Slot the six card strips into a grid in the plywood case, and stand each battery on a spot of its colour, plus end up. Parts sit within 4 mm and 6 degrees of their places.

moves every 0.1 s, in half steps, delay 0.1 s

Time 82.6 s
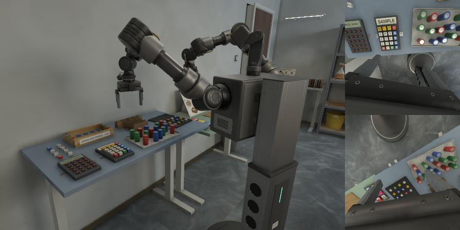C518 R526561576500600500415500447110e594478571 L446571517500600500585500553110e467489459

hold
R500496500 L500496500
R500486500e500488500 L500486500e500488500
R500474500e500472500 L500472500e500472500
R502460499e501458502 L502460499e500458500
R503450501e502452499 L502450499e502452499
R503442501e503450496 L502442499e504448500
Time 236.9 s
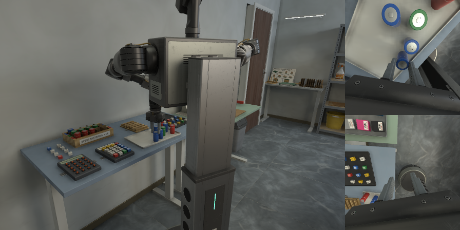C518 R571585617499600500592500460042e627495607 L475623553500600500594500465032e421527552

L500466500
L498436499
L496408499e494418506
Re500502500 L481400500e484394499
L455406503500498500500e464386482
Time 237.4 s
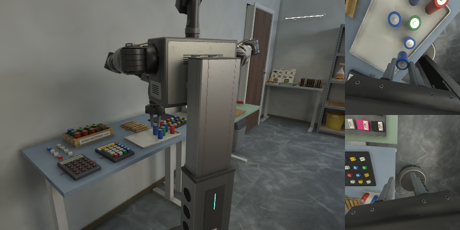C518 R571585617499600500592500460042e627495607 L474607553500600500594500465032e420512553

L427428506500494500500e437414461
L403452509500490500500e413444443
L388474511498488499500e404470432
L381490511500488500500e406484426
L381498511500488500500e410492421
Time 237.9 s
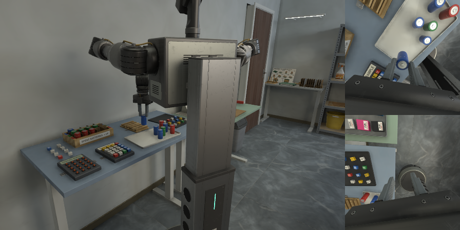C518 R571585617499600500592500460042e627496607 L451596555500600500596500472032e400499538

L384500509500486500500e424496423
L384498509500486500500e432500424
L383498511502486501500e436508423
L381500511502486501500
L384500509499486502500
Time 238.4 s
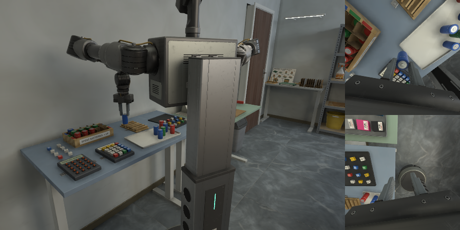C518 R571585617499600500592500460042e627495607 L422596557501600500599499483032e383500519

L384498509499488502500
L383498511499488502500
L384498509500486500500
L383500511500486500500e485498468
L383500511502486501500e489498475
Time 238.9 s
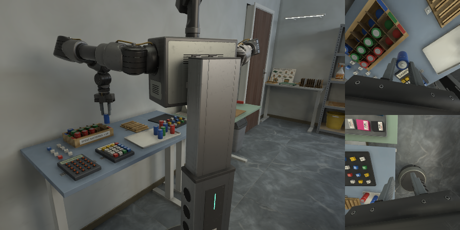C518 R571585617499600500592500460042e627496607 L394596559501600499600499494032e376500507

L383498511501486503500e494498486
L381498511501486503500
L386500510499488502500
L388504511500490500500
L392514510499492502500
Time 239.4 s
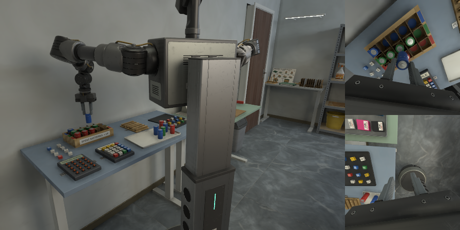C518 R571585617499600500592500460042e627496607 L365596561501600500600499505032e376502506

L409522509501494503500
L439530506
L468526502
L489514501
hold
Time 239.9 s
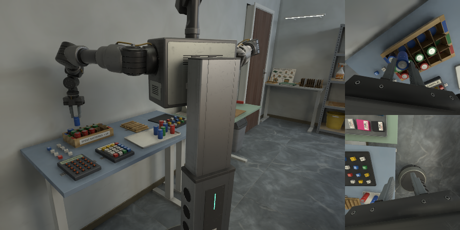C518 R571585617500600500592500460042e627496607 L351602562500600500600500508032e378507511

hold
hold
L500522500
L500546500
L502570501
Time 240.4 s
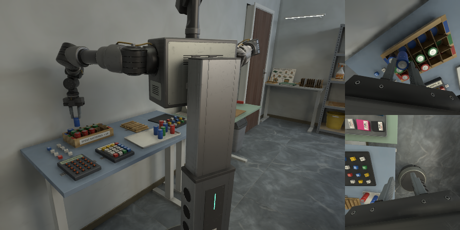C518 R571585617499600500592500460042e627496607 L351606562500600500600500508032e378510512

L499574502
L500564500
L500546500
L502524501
hold
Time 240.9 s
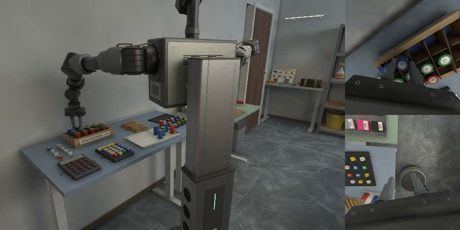C518 R571585617500600500592500460042e627496607 L351620562500600500600500508032e381520516

hold
hold
hold
L500500500500500500510
hold
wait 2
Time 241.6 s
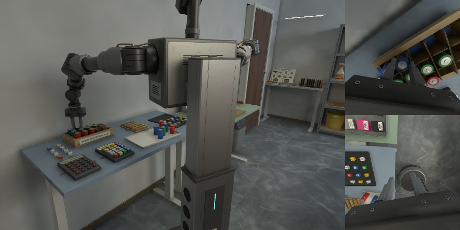C518 R571585617499600500592500460042e627496607 L351620562500600500600500508042e381520515

L500488500
L501466498
L512446502500502500500
L533436502500506500500
L561444507500514500500e485446481
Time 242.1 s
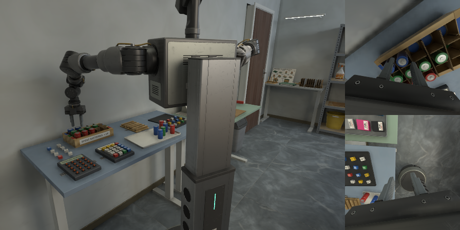C518 R571585617500600500592500460042e627496607 L352613562500600500600500507042e379514512

L587460509500524500500
L601478511498534499500
L603490512499538497500
L599496512499540497500
L599500512500540500500
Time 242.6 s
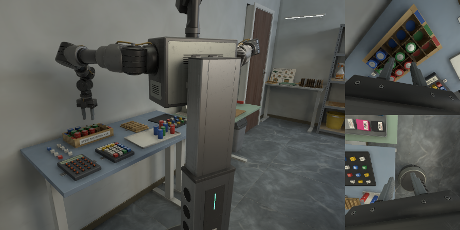C518 R571585617500600500592500460042e627496607 L374605565500600500598500483042e378507511

L597500512500540500500e515488526
L598500510500540500500e519488531
L599500511501540498500e523494534
L601500511501540498500e527494540
L599500512500540500500e528494543
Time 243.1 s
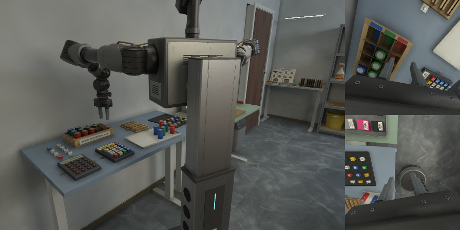C518 R571585617499600500592500460042e627496607 L398606568500600500587500451042e383505519

L597500512500540500500
L598502510498540499500
L598500510498538499500
L598500510500538500500
L599500512501540498500e551498552
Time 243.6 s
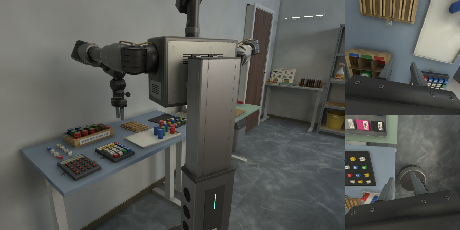C518 R571585617500600500592500460042e627495607 L422606571500600500566500425042e392505531

L599500511501540498500e558496554
L598498510500540500500
L597498512500540500500
L597500512500540500500
L599504512500538500500
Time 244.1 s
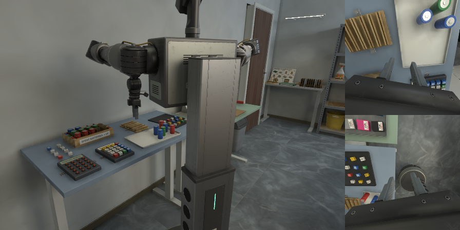C518 R571585617499600500592500460042e627496607 L446606575500600500536500407042e407504544

L603506512500538500500
L601518511500534500500e580512546
L596534509500526500500e581522542
L573546508500516500500
L542550505
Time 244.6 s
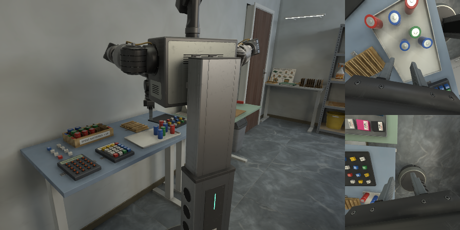C518 R571585617499600500592500460042e627496607 L470610578499600500509500400042e426509555

L514538502
L503522499501500498500
hold
hold
hold
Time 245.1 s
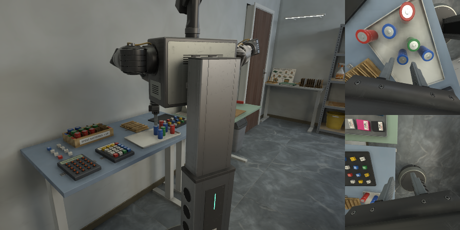C518 R571585617500600500592500460042e627496607 L474617578500600500508500400042e428513556

L500514500
L500526500
L499534497
L498528499
L498518499
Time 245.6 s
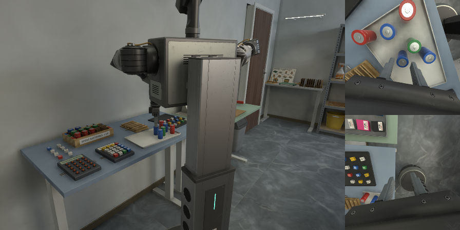C518 R571585617499600500592500460042e627496607 L474621578500600500508500400042e429518556

L500506500
hold
hold
L500500500500500500478
hold
hold
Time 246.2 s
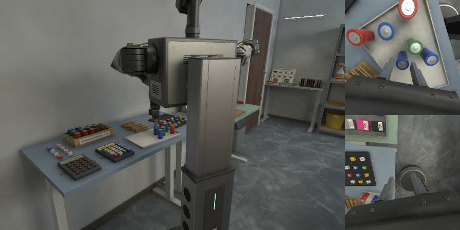C518 R571585617499600500592500460042e627496607 L474623578500600500508500400041e429518556

hold
hold
hold
L500486500
L500464500
L498434499
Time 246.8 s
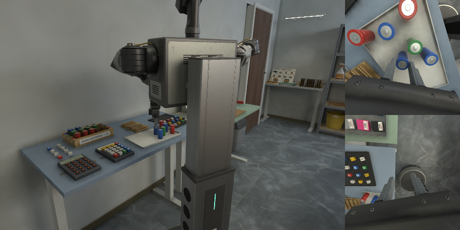C518 R571585617499600500592500460042e627496607 L474620579500600500508500400032e428517556

L494408498e485426495
L480398498e476416488
L453406496e453424477
L424428495e434440464
L399454495e420456454
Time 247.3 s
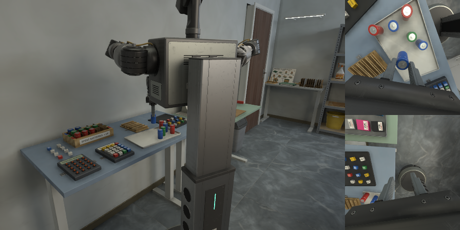C518 R571585617499600500592501460042e627495607 L466599578500600500508500400032e419499552

L385480493e418476449
L378488493e419484445
L380496494e425488445
L382500494
L382500494
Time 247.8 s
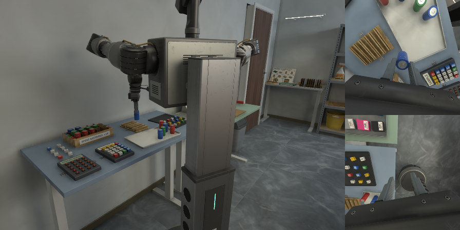C518 R571585617499600500592500460042e627496607 L437596576500600500508500400032e400495538

L380498494
L380498494
L378498493
L380500494e462496454
L380500494
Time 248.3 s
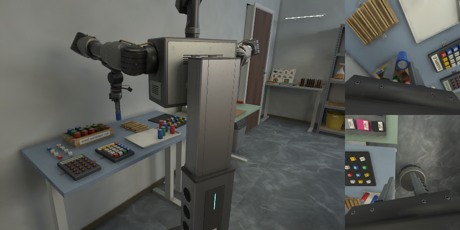C518 R571585617499600500592500460042e627496607 L408596574500600500508500400032e388495525

L382498494e468512461
L380498494e470524463
L378500493e474528469
L378502493e482524477
L385506493
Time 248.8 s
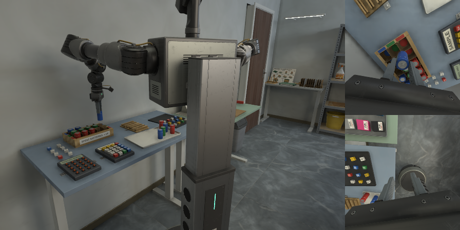C518 R571585617499600500592500460042e627496607 L378596572501600500508500400032e382500517

L389512494e497532501
L407520496
L436530497
L467528498
L487514500
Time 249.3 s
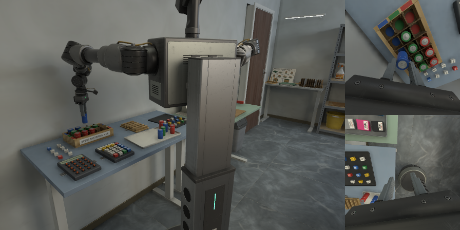C518 R571585617500600500592500460042e627496607 L359602570500600500508500400032e382507518

hold
hold
hold
L500522500
L500546500
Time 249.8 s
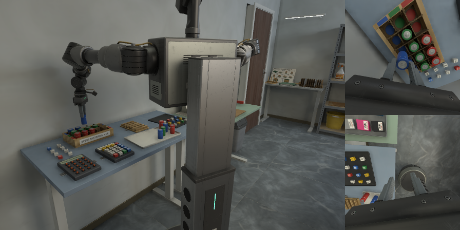C518 R571585617499600500592500460042e627496607 L358603570500600500508500400032e382508519

L500570500
L500574500
L500566500
L502546501
L500522500
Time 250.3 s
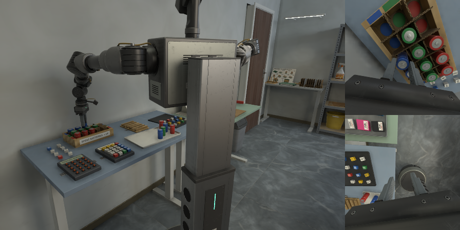C518 R571585617500600500592500460042e627496607 L358619571500600500508500400032e385520522

L501508498
hold
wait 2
L500500500500500500510
hold
hold
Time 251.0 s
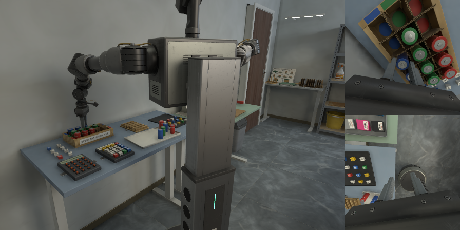C518 R571585617499600500592500460042e627496607 L358620570500600500508500400032e385520522

hold
hold
hold
L501488498
L503464499
L513444498
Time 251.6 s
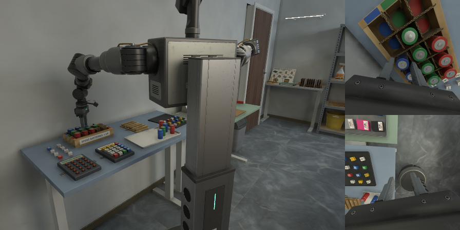C518 R571585617500600500592500460042e627496607 L358619570500600500508500400042e384518521

L537436497500498500500
L567444494
L595460492500496500500
L614478490498494499500e490476484
L621492490498492499500e497488497
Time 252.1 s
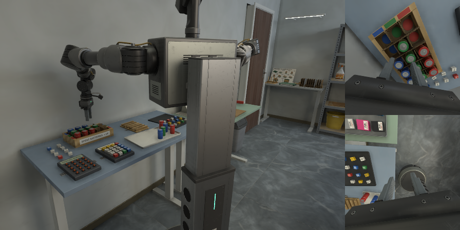C518 R571585617499600500592500460042e627496607 L373606569499600500510500400042e380509515

L621498490501492498500e503492503
L621502490501492498500e507500513
L621500490499492497500
L623502489498492499500
L623502491500492500500
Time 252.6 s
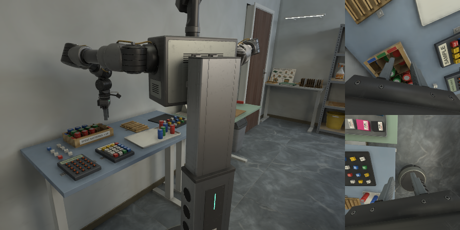C518 R571585617500600500592500460042e627495607 L402606568500600500516500401042e382509519

L623500491500492500500
L623500491499490497500
L621498490499492497500e546506559
L621500490500492500500
L621500490500492500500
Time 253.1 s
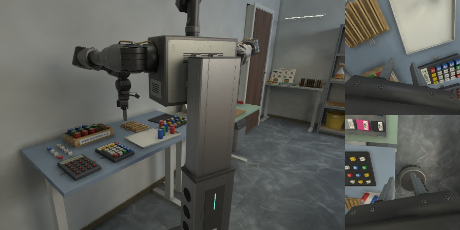C518 R571585617500600500592500460042e627496607 L432606566500600500523500403042e392511532

Re498500499 L623498491501492498500e576490570
L621500490498492499500e584486573
L619502489498492499500e590494566
L621506490500492500500
L614518490501494498500
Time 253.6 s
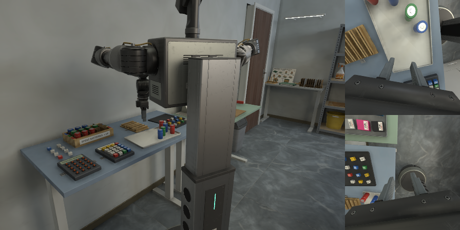C518 R571585617499600500592500460042e627496607 L462606564500600500530500405042e413511549

L604534491500496500500
L578546493500496500500
L545550496
L518540497
L503522499
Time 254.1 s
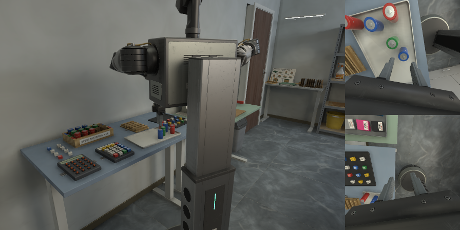C518 R571585617499600500592500460042e627496607 L482615563499600500533500406042e428521556

L498506499
hold
hold
L502512501
L500526500
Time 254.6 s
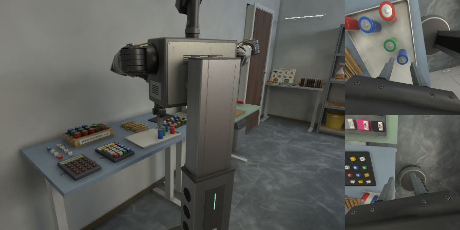C518 R571585617499600500592500460042e627496607 L482617563500600500533500406042e428522555

L500532500
L498528499
L498518499
hold
L500500500
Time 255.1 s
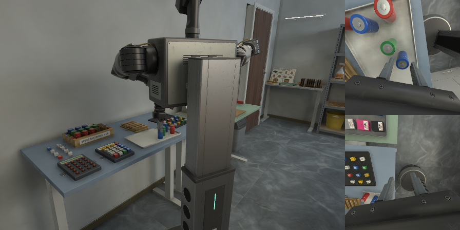C518 R571585617499600500592500460042e627496607 L482623563500600500533500406042e428527555

hold
hold
L500500500500500500478
hold
hold
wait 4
